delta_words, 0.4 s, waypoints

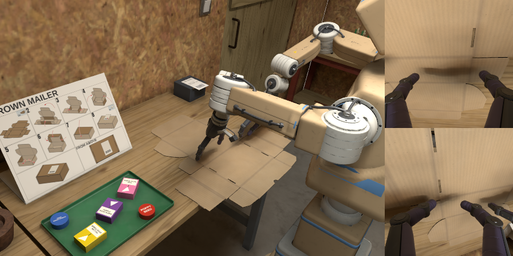R 272 747 1157, -34 94 -3, -68 -27 -68, 43, tips 0 -31 145, 0 29 146. L 123 757 1050, -12 97 19, -65 7 -75, 110, tips 0 64 146, 0 -63 147. Base. Camera 1603, 4 54 84, 100 -8 0

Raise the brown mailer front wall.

R right 71 up 4 near 68 tipnear 16 cw 9 tipleft 2 open 2t500500501i500502501 L right 58 down 1 near 15 tipnear 5 ccw 1 tipright 2 close 1i500500501 B500500500
